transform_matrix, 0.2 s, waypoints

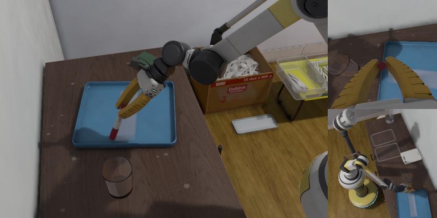R 733 149 962, 48 51 -71, 74 -68 1, 16. Camera 228 708 1725, 37 -60 -71, -85 -52 -1
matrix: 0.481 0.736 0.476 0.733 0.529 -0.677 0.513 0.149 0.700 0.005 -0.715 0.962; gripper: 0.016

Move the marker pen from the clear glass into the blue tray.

matrix: 0.481 0.736 0.476 0.731 0.528 -0.677 0.513 0.144 0.700 0.005 -0.715 0.945; gripper: 0.011
